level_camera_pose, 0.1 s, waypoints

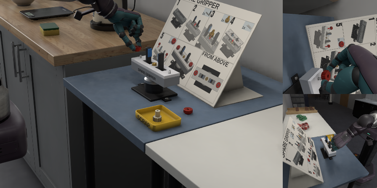R -15 447 1471, 46 84 -29, 54 -1 84, 11, tips 15 27 124, 15 62 126, 7 45 63, -10 43 55, -22 42 50. Base. Camera 577, 0 39 92, 100 -1 0
R496612618546584471554499584011t500500500i500500500m500500500r500500500l500500500 B500500500

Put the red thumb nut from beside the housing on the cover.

R499612616546584471554500584000t501515496i502486496l501499501
